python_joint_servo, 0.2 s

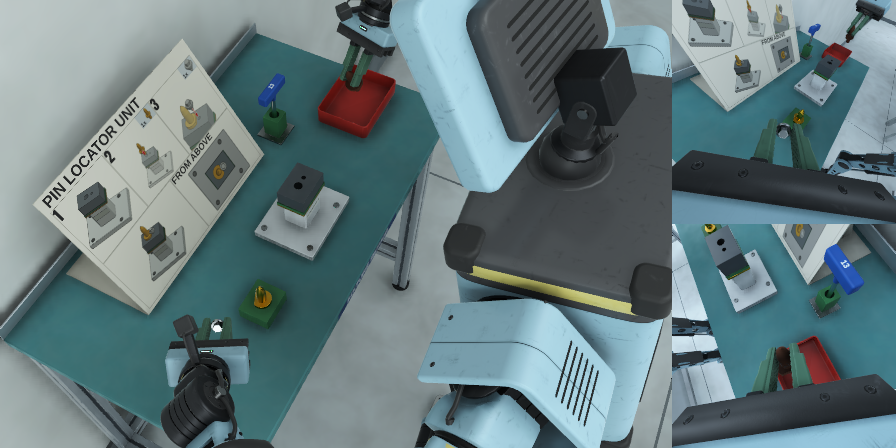R joints 79 70 -68 99 -74 68 -50, 472 -338 1004, 15 50 -85, 95 -30 -1, 17. L joints 59 78 -56 118 -67 38 -44, 439 257 1032, 37 -73 -57, -89 -45 -1, 21. Torso joints 493. Base. Camera 87 589 2023, 22 -49 -84, -91 -41 0
right.servo_j([1.371, 1.230, -1.189, 1.734, -1.300, 1.194, -0.871])
right.gripper.move(0.017)
left.servo_j([1.026, 1.370, -0.978, 2.064, -1.170, 0.658, -0.774])
left.gripper.move(0.021)
torso.move(0.493)
base.move(0.000, 0.000, 0.000)

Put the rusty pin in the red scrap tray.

right.servo_j([1.373, 1.249, -1.223, 1.630, -1.289, 1.228, -0.989])
right.gripper.move(0.000)
left.servo_j([1.025, 1.368, -0.979, 2.062, -1.171, 0.658, -0.774])
left.gripper.move(0.000)
